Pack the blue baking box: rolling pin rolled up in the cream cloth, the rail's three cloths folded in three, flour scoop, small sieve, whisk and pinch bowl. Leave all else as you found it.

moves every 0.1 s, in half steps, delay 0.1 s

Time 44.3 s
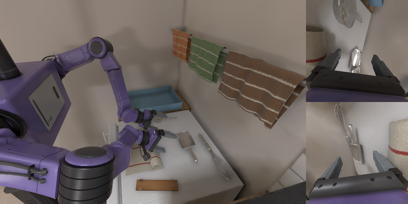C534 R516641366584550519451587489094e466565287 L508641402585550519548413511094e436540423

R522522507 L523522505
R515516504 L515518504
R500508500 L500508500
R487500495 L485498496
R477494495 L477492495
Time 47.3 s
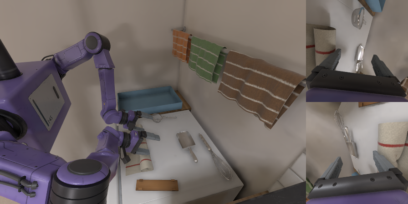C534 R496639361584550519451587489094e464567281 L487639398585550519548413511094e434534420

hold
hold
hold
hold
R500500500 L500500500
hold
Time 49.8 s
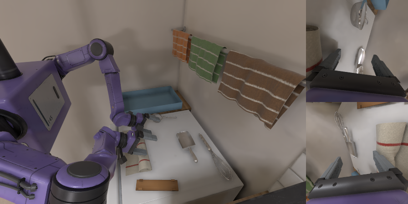C534 R493638360584550519451586489094e464568280 L498645400585550519548413511094e437541421

R558512513
R568528516
R566534514
R547532511
R525526507
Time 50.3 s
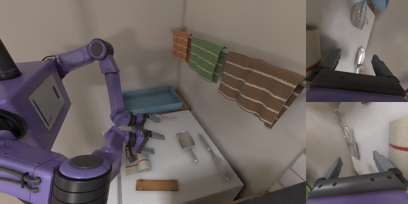C534 R503640363584550519451587489094e465566283 L498645400585550519549413511094e437541421

R507520503
R499516498e499516498
Re499510498
R499506498
hold
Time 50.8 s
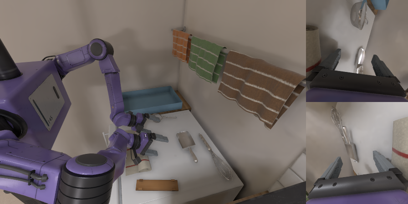C534 R506645363584550519451587489094e465569284 L498645400585550519548413511094e437541421

hold
R498500501
hold
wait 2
R492496499500500497500 L492496499500500497500
R483492497501500494500 L483490497502500496500
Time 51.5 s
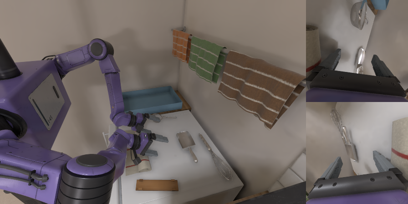C534 R506645363584550519451587489094e465569285 L498645400585550519548413511094e437541421

R477488495501500492500 L475488496501500494500
R473486492501500492500 L473486492503500493500
R473486492501500492500 L473488492501500492500e500502507
R473488492501500492500 L473488492501500492500e502508513
R474488494501500492500 L472490495501500492500e503512522
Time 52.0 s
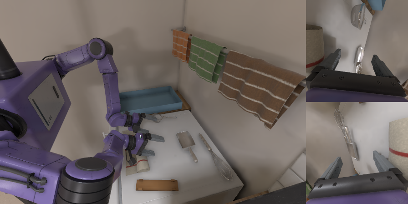C534 R502643362587546520456589490094e465570283 L493643399587546520545411510094e437540420

R472488495503500493500 L472488495501500492500e504512519
R472488495503500493500 L471488494501500492500e504510512
R471490494501500492500 L471488494501500492500
R471490494501500492500 L471490494503500493500
R471490494501500492500 L471490494503500493500
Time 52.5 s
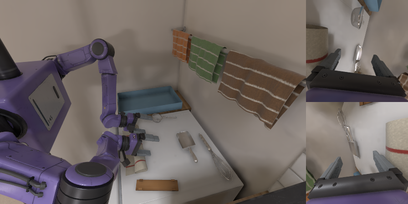C534 R496640361589541521460591491094e464572282 L488640398589541520540409509094e437542423

R471490494501500492500 L473490492503500493500
R471490494501500492500 L473490492501500492500
R471490494501500492500 L471490494501500492500
R471490494503500493500e498510501 L471490494501500492500
R471490494503500493500e501506504 L471492494501500492500e504514499
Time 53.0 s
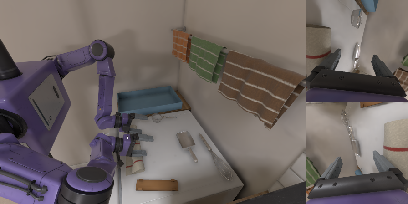C534 R490638360591536521465593492094e464574281 L482638396591536521535407508094e437543421

R471492494503500493500e501502509 L471492494501500492500e506520508
R471492494501500492500e503504510 L471492494501500492500e508526514
R471492494501500492500e503506510 L469492495501500492500e508526514
R468492493501500492500e503508510 L470492492501500492500e506524508
R470492492501500492500e503508510 L470494492503500493500e504522499
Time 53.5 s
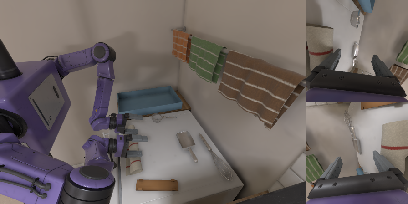C534 R484637359593531522470595493094e464575282 L476637395593531521530405507094e438546422

R470494492501500492500e501510512 L470494492503500493500
R470494492501500492500e499514513 L470494492504500492500
R469496495501502492500e501516509 L468496493503500490500
R468498493501500492500e499520508 L468498493501500492500
R468500493e495524503 L468500493501500492500
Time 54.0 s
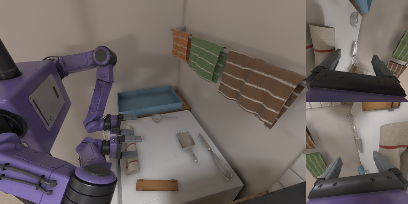C534 R478635357594525522475597494094e464577284 L470636393594525521525403506094e439550421

R468500493503500493500e493530500 L468500493501500492500
R468498493503500493500 L468498493501500492500
R468498493501500492500 L469498495501500492500
R471498494501500492500 L471498494503500493500
R473496492501500492500 L471498494503500493500e500518476
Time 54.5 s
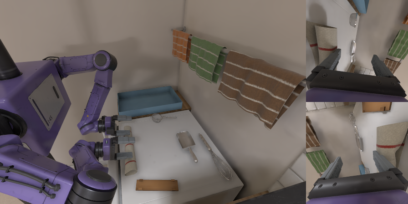C534 R472635356595520522480598496094e463583284 L464635392596520522519402505094e440554417

R479498495 Le500510483
hold
hold
hold
L500500500
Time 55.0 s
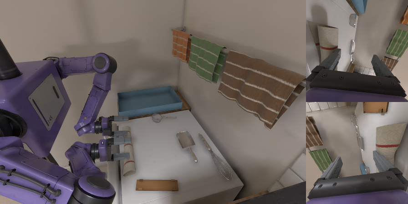C534 R469635355596517522483599496094e461587283 L460635392596518522517402504094e440556414

hold
R500498500 L500498500
R500494500 L500490500
R503488500 L503482500
R503482500 L503480500
R506478501500500500495 L504482502498500501500
R511474495 L504492499496502512500e501488546
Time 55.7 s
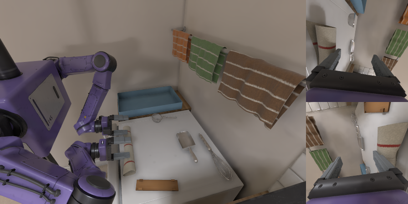C534 R469633355596517522483598496094e461587283 L461633392596518522517402504094e440554415

R517472486500500500496 L502500496493504525496e499486567
R526472472 L501508492488506535500
R537470459500500500495 L502510486486506539500
R547468445e504398468 L502510482486508542500
R553466436500502500495 L501512477486508542497
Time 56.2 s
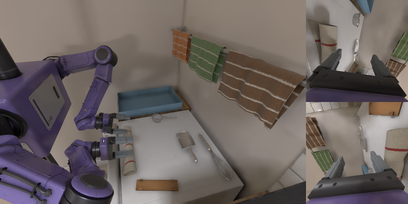C534 R473628351596517523483598496080e463578279 L461633391592534519532406508090e439549426

R558466432e499358496 L502510474486508542500
R559466434500502500495e495348513 L499512474487508544500
R560464443e489348530 L500512476487508544500
R559464448500502500496e479366532 L499512478486508542497
R557462460e474388526 L498510480484508543500
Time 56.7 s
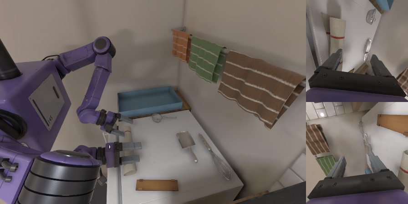C534 R484622339596517523483599496070e462551278 L462635386579560511559420514087e436542437

R554462469500502500496 L497510478483506542500
R553462477 L498512480483504542500
R552462483497502500496 L498514480481504543497e481506550
R551464486 L499516481481504543500
R554462489500500500496 L496516481481504543500
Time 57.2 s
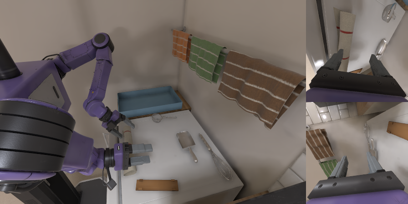C534 R494614333596517522483599496058e457532281 L461638382559581501579442519081e432540447

R554462494500500500500 L497516482481504543500
R555460495500500500496 L496516481480504541500
R554460501 L496518481480502541500
R551462503 L497518482480502541496e499532523
R537472503 L497520482481502543500e502538520
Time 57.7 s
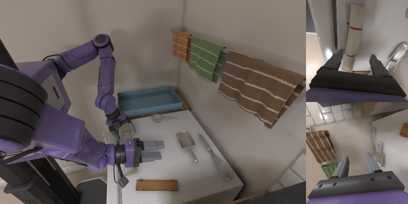C534 R505607332596517522483599496050e450522283 L461641379533594488593470523081e430543454

R521484502 L499518481481504543500e504546517
L497520482483504542500e506552513
L497518482483504539500
L498514487486502529500
hold
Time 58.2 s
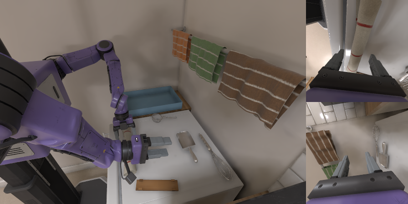C534 R510603332596517522483599496050e448518284 L460645375505597476597501523077e430551457

hold
hold
hold
hold
L502520496500502500500
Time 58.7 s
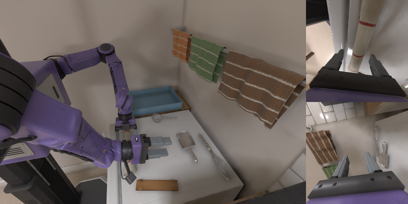C534 R510603332596517522483599496050e448518284 L460646374497596473597509522077e431555457

L506540491
L508552487
L508548487500502500500
L505538489500504500500
L504526492
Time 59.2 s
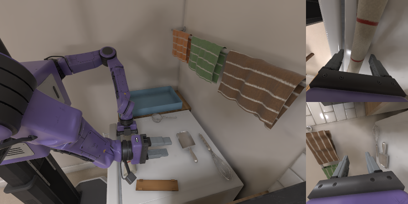C534 R510603332596517522483598496050e448518284 L461654372497596473597509521077e433558454

hold
L502508499
hold
L500500500502500499460
L500500500500500500460
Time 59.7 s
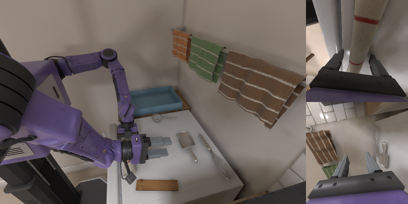C534 R510603332596517522483599496050e448518284 L462656372497596473598509520077e434561453

L500500500500500500460
L500500500500500500490
L500500500500500500490
L500500500500500500490
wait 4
L498482501e496494508
L498464501e492484516
L500450503
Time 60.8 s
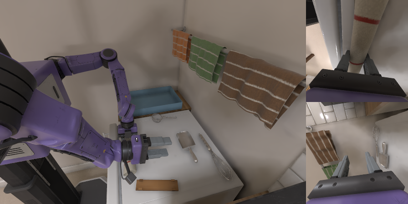C534 R510603332596517522483599496050e448519284 L462656372496596473598509520042e434561453

L500446503
L497446507
L499446508500498500500
L500448514500488497500
L500452524502476496500
